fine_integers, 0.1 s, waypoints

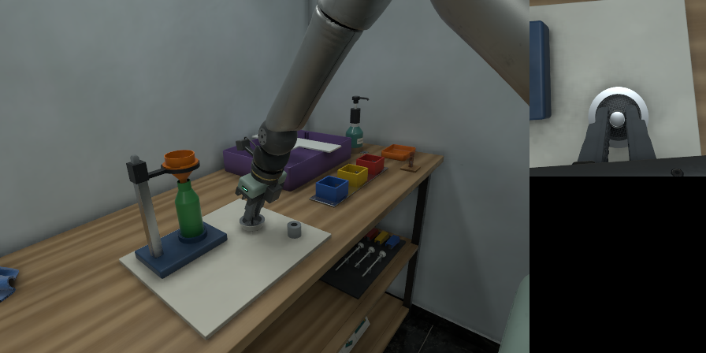R 640 12 48, 41 1 -91, 2 -100 0, 15. Base. Camera 146 463 418, 65 -66 -38, -73 -68 -6
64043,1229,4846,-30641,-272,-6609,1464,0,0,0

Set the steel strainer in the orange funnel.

64029,1326,8600,-30623,-411,-6614,929,-1,7,0
